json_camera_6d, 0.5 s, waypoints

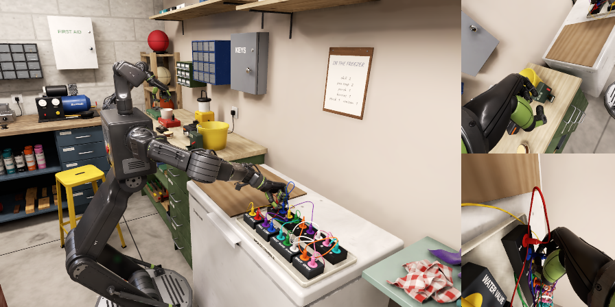R 218 223 1203, 48 85 -21, 72 -25 65, 1, tips 16 35 106, 18 56 109, 7 45 63, -10 43 56, -22 42 51. L -396 -294 1715, -1 93 36, -100 -1 0, 11, tips 18 -28 106, 17 -66 108, 6 -43 74, -10 -40 66, -21 -39 59. Base. Camera 686, 0 -94 -34
{"right": {"position": [0.218, 0.223, 1.203], "rotation": [-0.502, 0.462, 0.731, 0.717, -0.250, 0.651], "gripper": 0.001, "thumb": [0.016, 0.035, 0.106], "index": [0.018, 0.056, 0.109], "middle": [0.007, 0.045, 0.063], "ring": [-0.010, 0.043, 0.056], "little": [-0.022, 0.042, 0.051]}, "left": {"position": [-0.396, -0.294, 1.715], "rotation": [-0.008, 0.357, -0.934, -1.000, -0.012, 0.004], "gripper": 0.011, "thumb": [0.018, -0.028, 0.106], "index": [0.017, -0.066, 0.108], "middle": [0.006, -0.043, 0.074], "ring": [-0.010, -0.040, 0.066], "little": [-0.021, -0.039, 0.059]}, "base": [0.000, 0.000, 0.000]}

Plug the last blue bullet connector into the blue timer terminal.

{"right": {"position": [0.217, 0.232, 1.207], "rotation": [-0.505, 0.461, 0.730, 0.717, -0.246, 0.652], "gripper": 0.000, "thumb": [0.019, 0.047, 0.099], "index": [0.021, 0.043, 0.100], "middle": [0.007, 0.045, 0.063], "ring": [-0.010, 0.044, 0.055], "little": [-0.021, 0.042, 0.051]}, "left": {"position": [-0.396, -0.294, 1.715], "rotation": [-0.008, 0.357, -0.934, -1.000, -0.013, 0.004], "gripper": 0.012, "thumb": [0.017, -0.028, 0.106], "index": [0.017, -0.066, 0.108], "middle": [0.006, -0.043, 0.075], "ring": [-0.010, -0.040, 0.066], "little": [-0.022, -0.039, 0.059]}, "base": [0.000, 0.000, 0.000]}
